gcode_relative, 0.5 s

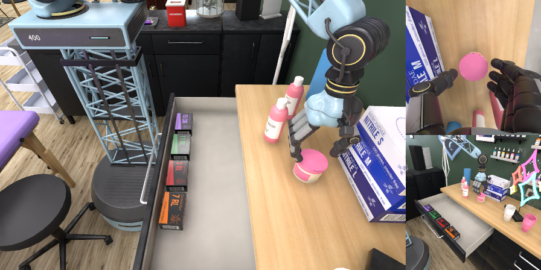R 458 773 233, 8 4 -100, -15 -99 -5, 70, tips 0 -47 176, 30 46 178, 0 46 178, -30 46 178. Camera 863 486 700, -70 -3 -72, -3 100 -1

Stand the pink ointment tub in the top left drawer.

G91 G1 X0.2 Y-3.3 Z3.4 A2.3 B-12.3 C27.3 S99.5
M100 (thumb) 0.0 -10.1 0.1
M100 (index) 0.0 9.9 0.1
M100 (middle) 0.0 9.7 0.1
M100 (ring) 0.0 10.1 0.1
